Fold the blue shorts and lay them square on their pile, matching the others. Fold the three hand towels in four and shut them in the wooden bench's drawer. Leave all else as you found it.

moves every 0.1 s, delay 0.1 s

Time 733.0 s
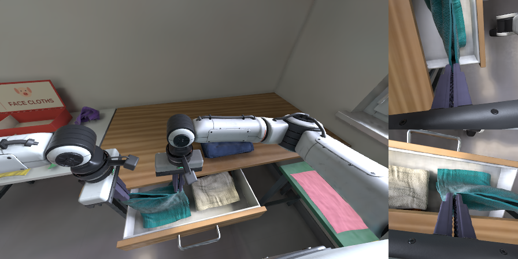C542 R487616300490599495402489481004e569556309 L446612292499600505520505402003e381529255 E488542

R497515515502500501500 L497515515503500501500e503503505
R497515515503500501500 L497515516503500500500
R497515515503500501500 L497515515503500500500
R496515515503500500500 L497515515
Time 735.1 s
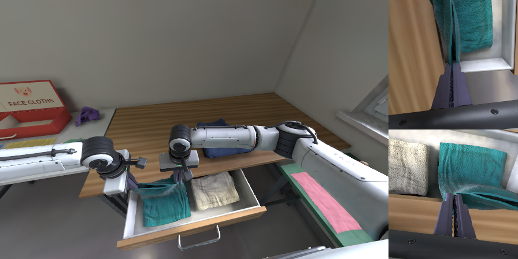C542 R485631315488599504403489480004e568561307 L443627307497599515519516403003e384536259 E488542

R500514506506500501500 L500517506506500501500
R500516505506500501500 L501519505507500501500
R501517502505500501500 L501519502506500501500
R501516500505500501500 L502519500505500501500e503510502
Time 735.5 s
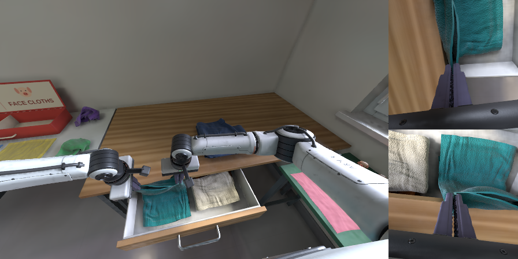C542 R485638317487598512403489479004e568564306 L443635309495597523519524405003e385541260 E488542

R502516497505500501500 L503518497505500501500e503509502
R504516494505500501500 L503517494505500501500
R504514491504500501500 L504517492504500500500
R504513488 L504515489503500500500
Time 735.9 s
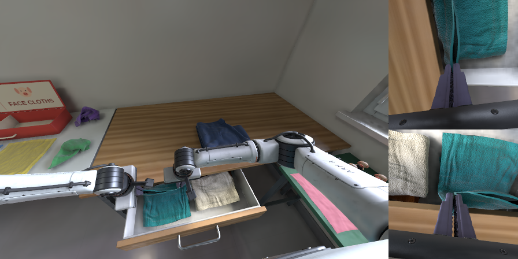C542 R486645314485597519403490478004e570568304 L445643306494595530519530407003e386546260 E488542

R505512487501500501500 L504513487
R505512486501500500500 L504513486501500501500
R505512485501500500500 L505514487501500501500
R504512485 L505514487
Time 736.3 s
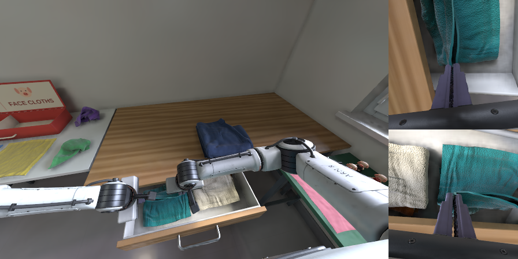C542 R488650308485597521403489478004e572572302 L447649301493595532519532407003e387551260 E488542

R505512485 L504513486
R505512485 L504513486
R504513485 L504513486
R504513486 L504514486
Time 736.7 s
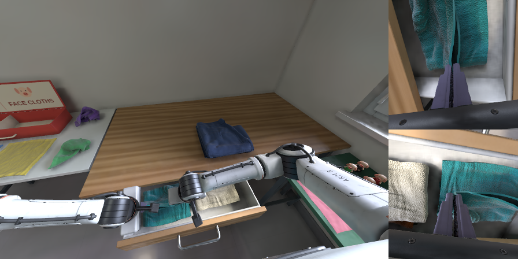C542 R490656302485597521403489478004e573575300 L448655294493595532519532407003e388556259 E488542

R503513486 L503514488
R503511489 L502511491
R502507493 L502508493
R501504497
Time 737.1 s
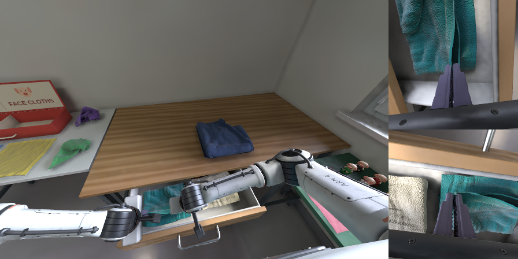C542 R491660297485597521403489478004e573578298 L450660290493595532519532407003e389560258 E488542

L500501499
hold
hold
hold
R500501498498499500500 L500502498498500499500
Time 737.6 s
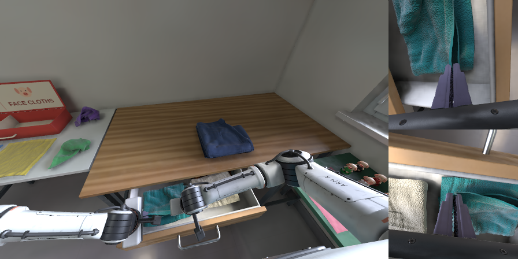C542 R491661297485597521403489478004e573579298 L450660290493595532519532407003e389561258 E488542

R501503496496499499500 L501505496495501499500e501495504
R501506495493500498500 L502507495493501498500
R501508494491500498500 L502508495491500498500
R501509495491500498500 L501509496490500498500
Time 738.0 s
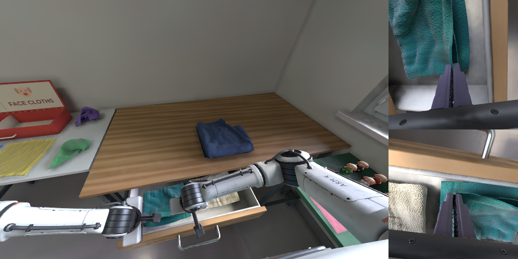C542 R492663295487599511403490479004e573578298 L450663288496597522519522404003e390559260 E488542

R501510496491500498500 L501510497491500498500
R502508498493500499500 L501508498493500498500
R501506499495500499500 L501505499495500499500
hold
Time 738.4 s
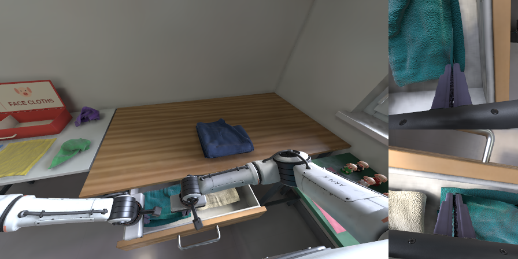C542 R492667294489599501403490480004e572579298 L451667287498599511519512403003e391559261 E488542

L500501500499500500500
hold
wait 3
L500501499
hold
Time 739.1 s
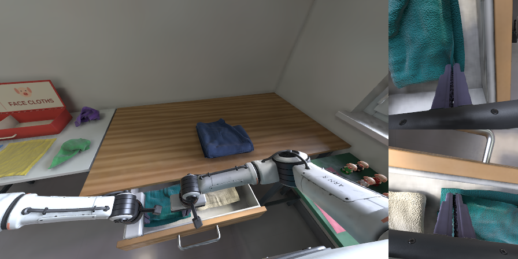C542 R492667294489599500403490480004e571579298 L451667287498599511519511402003e391559261 E488542

hold
hold
R503500500500500500520 L500500498500500500513
R506500501 L500500497
R506500501 L500500497
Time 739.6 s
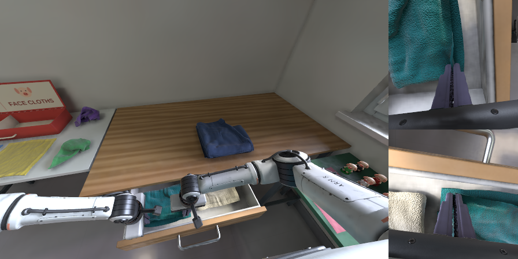C542 R493667294489599500403490480004e572579298 L451667286498599511519511402003e391559261 E488542

R504500501 L500500498
R503496501 L500496499
R503492501 L500492500
R502486501 L500486502
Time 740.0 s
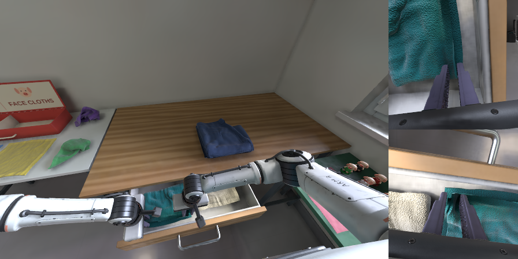C542 R495666294489599500403490480024e574578298 L451666286498599511519511402016e390558261 E488542

R502481501 L500480502
R501473500 L499473503
R501466499 L499466504e494478501
R500461500 L499461506
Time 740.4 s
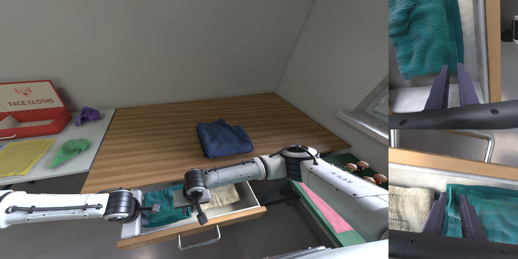C542 R495656294489599500403490480024e576573301 L450656287498599511519511402016e388552261 E488542

R500460500 L499460506
R500465500 L499465505
R500473500 L499473503
R500485500 L500486501
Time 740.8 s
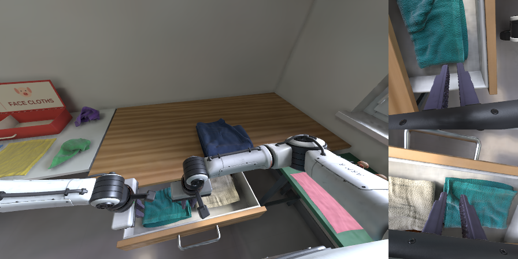C541 R495640295489599501403490480024e577567304 L450640289498599511519511402016e385543260 E488542

L500496500
hold
hold
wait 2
L500500501
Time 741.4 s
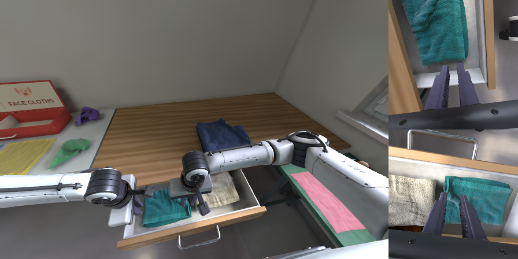C542 R495638294489599500403490480024e577566304 L450638289498599511519511402016e385542260 E488542

R500501499
hold
hold
hold
R501499498499504499500 L499498500500500500503
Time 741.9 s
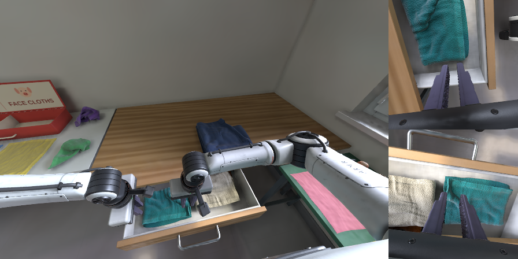C542 R495638294489599500403490480024e577566304 L450638289498599511519511402016e385542260 E488542

R503499495499509499500 L498496499500500500507
R505499491499514498500e500501500 L496494498
R507499489498517497500 L495492498500500500511
R508498489498518497500 L494491498
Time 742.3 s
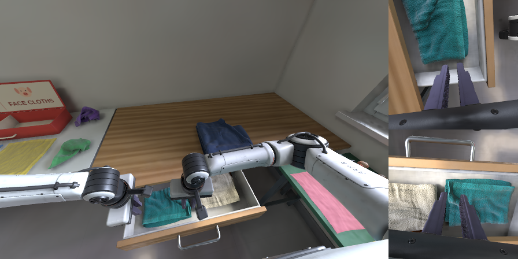C542 R497637291492600500400492496024e577567304 L449635289498599511519511402027e383541258 E488542

R507499488498519497503 L494491498499500500505
R507499488498519497500 L494491498
R507499488498518497500 L494492498500500500504
R508499488498518496500 L494492498
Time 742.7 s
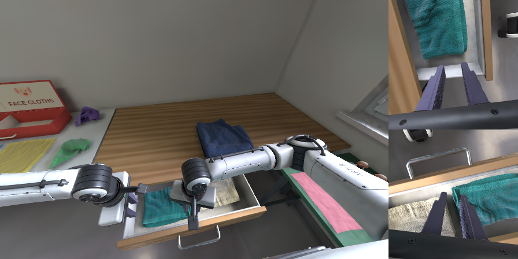C542 R500637286496600499403496524027e577570302 L446631288498599510519510402036e381538255 E488542

R507499488497519496500 L494491498500500500504
R507499489498519497500 L494491498
R507500489498518497500 L494492497500499500506e496491495
R507500489498518498500 L493492497e496493494
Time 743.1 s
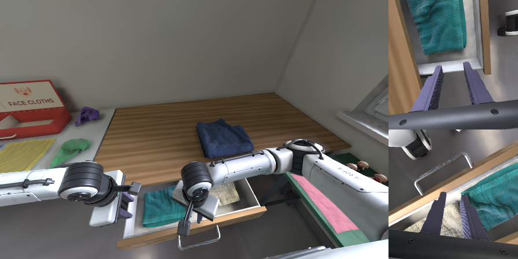C542 R504636281500600496414502550027e577573301 L443628287498599510519511402046e379536252 E488542

R507500489499519498503 L493492498500500500505
R507502489500519498500 L494492498
R507502489500519499500 L494492498499500500506
R508503489500519499500 L493492498
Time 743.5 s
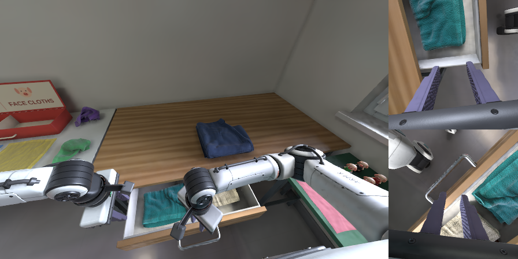C542 R506637276501600495431505573027e579576298 L441624286499599510519510402057e377534248 E488542

R508504489500519499500 L493492498500500501505
R506506489499518498500 L493492497
R505507491500518498500 L492491497500500500506
R505509492500519499500 L491490497
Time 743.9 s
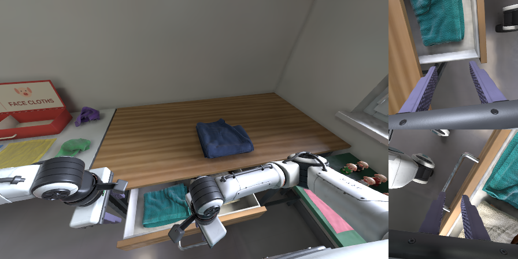C542 R509639272502600494455506589030e581581295 L437621285498599510520510402068e374532244 E488542

R504511493500518499500 L490488497500500500508
R503517495500514499500 L487485497
R502523497500510499500 L483483496500500500504
R501524498 L485485496
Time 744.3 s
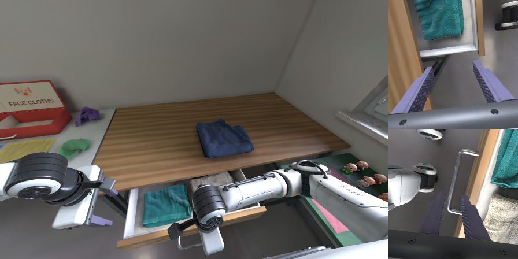C542 R511645269502600494478507597030e583585290 L432615284498599510519511402080e371530236 E488542

R500519499500502500500 L490489498
R500511500 L494494499
hold
hold
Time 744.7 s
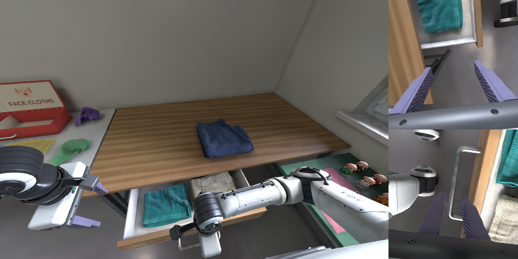C542 R511652269502600493481507598030e584587288 L428611283498599510519511402080e370530232 E488542

hold
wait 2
R500499501
hold
hold
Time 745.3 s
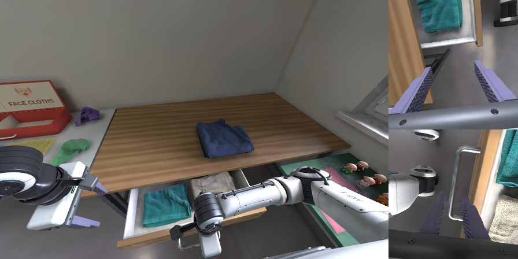C542 R511652269502600494481507598030e584586289 L428611283498599510519510402080e370530232 E488542

hold
R500505499
R500510499
R500515498
R500518498
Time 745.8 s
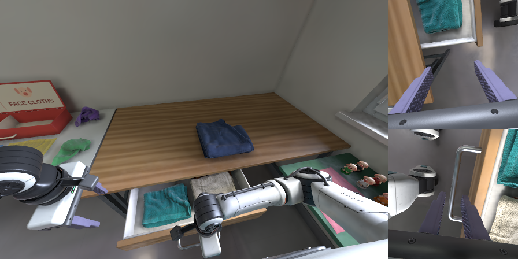C542 R511655269502600493481507598030e584588287 L428611283498599510519510402080e370530232 E488542

R500520498
R500519498499499500500
R500515499
R500511500
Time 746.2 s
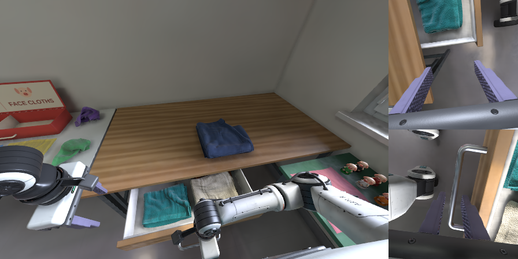C542 R511663268502600493480508598030e584590285 L428611283498599510519510402080e370530232 E488542

hold
hold
hold
R500500500500500500470
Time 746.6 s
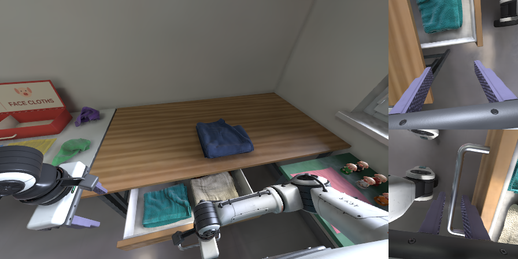C542 R511665268502600493480508598030e584590285 L428611283498599510519510402080e370530232 E488542

hold
hold
hold
hold
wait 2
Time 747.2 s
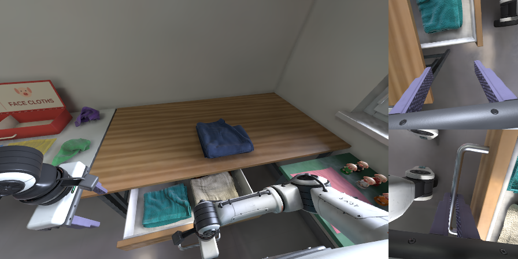C542 R511665268502600493480507598012e584590285 L428611283498599510519510402080e370530232 E488542

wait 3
R499500504501500501500
R498500510502500501500
R496500519504500501500
R495500529506501502500
R493500536508501502500 L500501501
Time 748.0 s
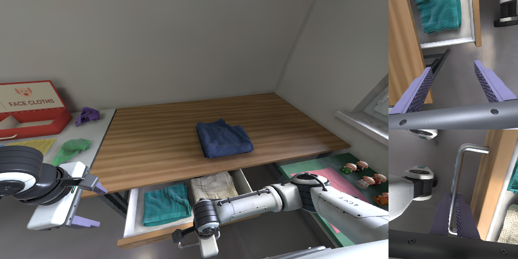C541 R510665272501600494480506598012e583589286 L428611283498599510519511402080e370530232 E488542

R493500536509501502500
R494500535509501502500
R494500534508501502500
R494500535508501502500
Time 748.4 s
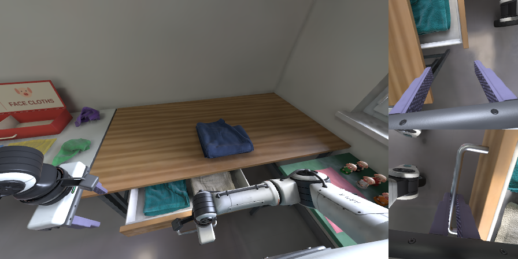C541 R508665283499600502480498598012e583588288 L428611283498599510519511402080e370530232 E488542

R494500535508501502500
R494500535509501502500
R494500535509501501500
R494500535508501501500e496494507
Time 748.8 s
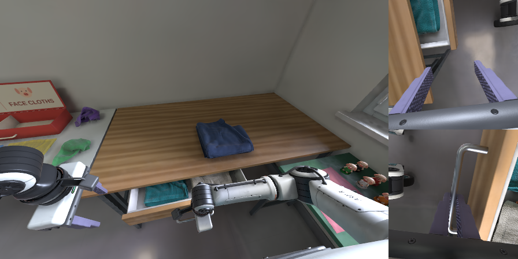C541 R506665292498600508480492598012e582586290 L428611283498599510519511402080e370530232 E488542

R494500535508501502500e496494507
R494500534509501502500
R494500534509501502500
R494500534508501501500
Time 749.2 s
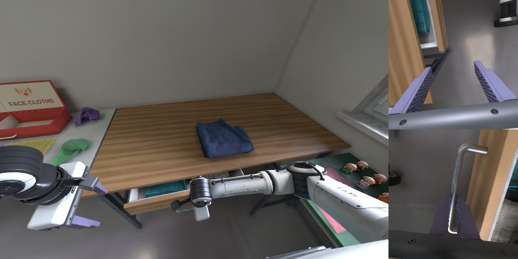C541 R504665302496599515480484597012e581584292 L428611283498599510519511402080e370530232 E488542

R494500535508501501500
R494500534508501502500
R494500533508501502500
R495500528507501501500
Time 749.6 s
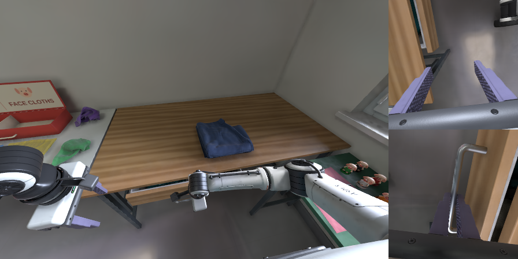C541 R502665312495597522481478596012e579583293 L428611283498599510519511402080e370530232 E488542

R496500523506501501500
R497500516
R498500512
hold
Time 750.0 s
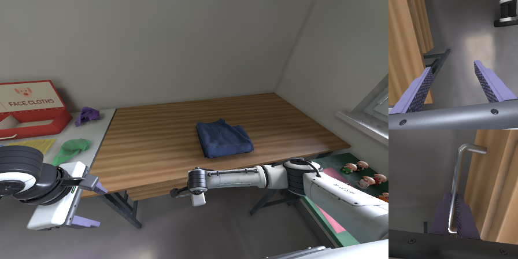C541 R502665315495597524481475595012e578583294 L428611283498599510519511402080e370530232 E488542

hold
R498500514
R497500518
R497500519
R497500518
R497500517
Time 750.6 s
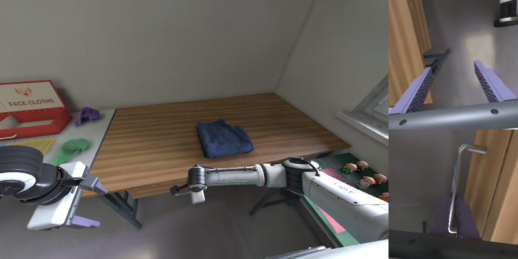C541 R501665319495597524481475595012e577583294 L428611283498599510519511402080e370530232 E488542

R498500515
R498500512
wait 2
R498500515
R497500517
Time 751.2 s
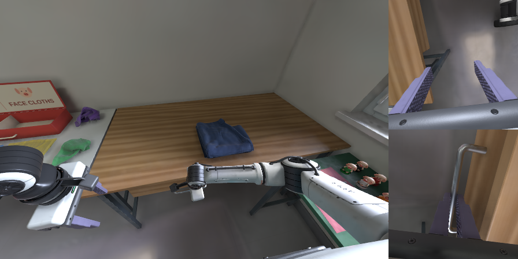C541 R501665320495597524481475595012e577582295 L428611283498599510519511402080e370530232 E488542

R497500518
hold
hold
R498499514
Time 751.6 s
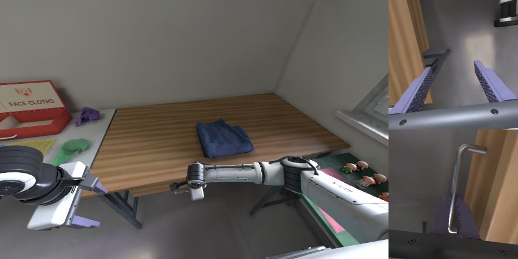C541 R501665320495597523480477595012e576582295 L428611283498599511519511402080e370530233 E488542

R499499509
R499499506
R500500502504501501518
hold
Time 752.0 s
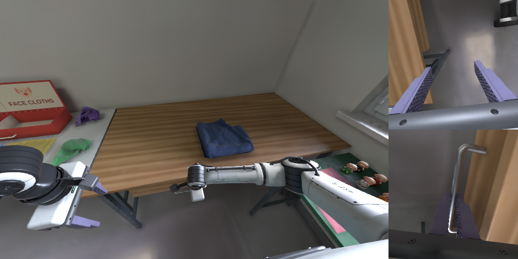C541 R501665320495597526481474595012e577583294 L428611283498599510519510402080e370530232 E488542

R500500502
hold
hold
hold
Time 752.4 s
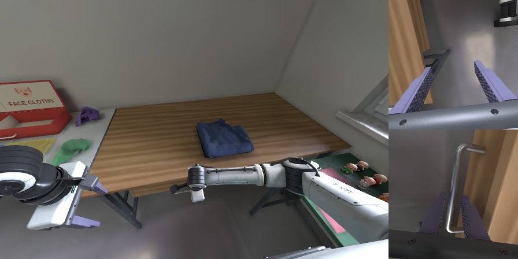C542 R501665320495596527482472594030e577583294 L428611283498599510519510402080e370530232 E488542

hold
hold
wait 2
R500491497
R501481495
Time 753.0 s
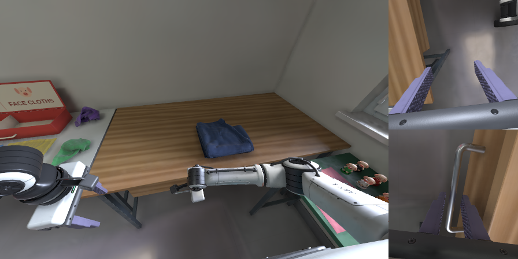C542 R501663319494596527482472594030e578583294 L428611283498599510519510402080e370530232 E488542

R503472493
R504467490499499500508e508487508
R508466486498500499500e510486507
R513468484497500499515e512487504
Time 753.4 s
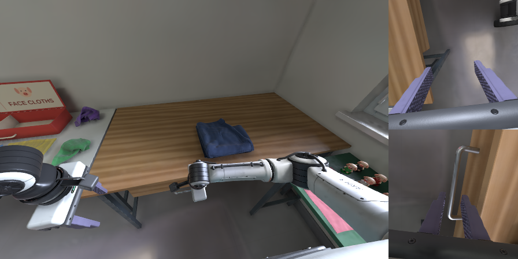C542 R503650315494596526481473594030e582578296 L428611283498599510519510402080e370530232 E488542

R517470484496500499500
R519472485496500499514
R522473486497500499500
R524473489497500499506
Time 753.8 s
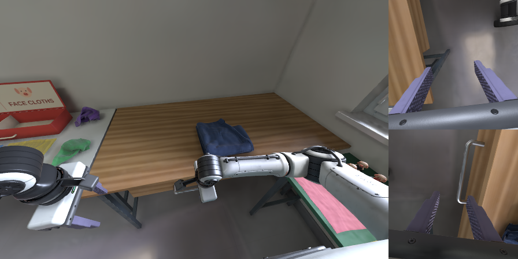C542 R511637308495598521481478596052e590573296 L428611283498599510519510402080e370530232 E488542

R527474493497500499500
R528475495497500499507
R530476496496500499500
R530477496496500499506
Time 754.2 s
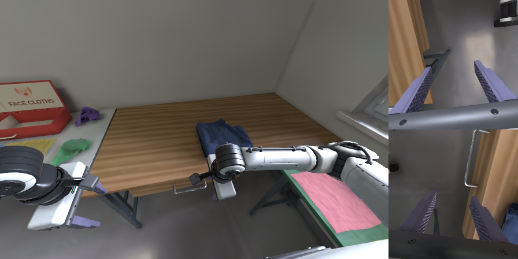C542 R524626305496598517481482597065e601565294 L428611283498599510519510402080e370530232 E488542

R531478497497500499500
R532479497497500499507
R532479497497500499500
R530479497497500499500
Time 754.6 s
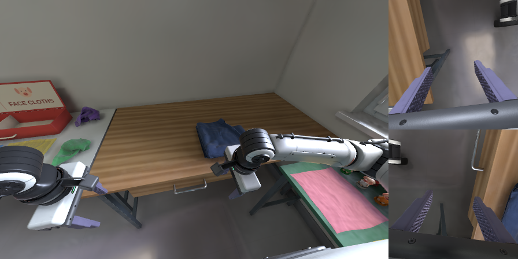C542 R537616304497599513480487597078e614557288 L428611283498599510519510402080e370530232 E488542

R524483498
R516489498498500499500
R508495499
R503499500500501499503
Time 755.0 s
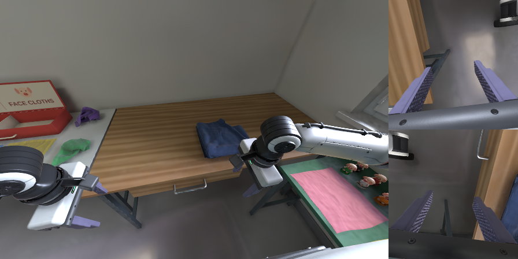C542 R545611303498599510480490597078e620552283 L428611283498599510519510402080e370530232 E488542

R500500500
R499500500500500500500
hold
hold
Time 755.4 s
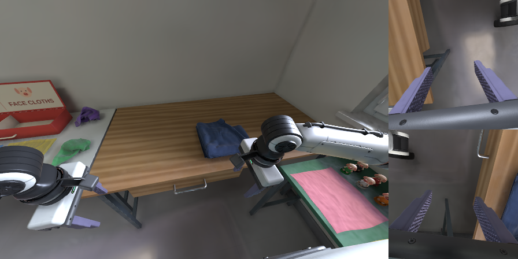C542 R545611303498599510481489598081e620552283 L428611283498599510519510402080e370530232 E488542

hold
hold
hold
hold
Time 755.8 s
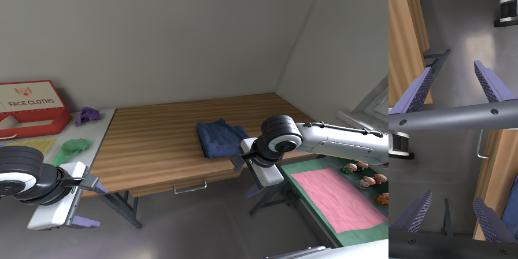C542 R545611303498599510481489598081e620552283 L428611283498599510519510402080e370530232 E488542

hold
hold
hold
hold
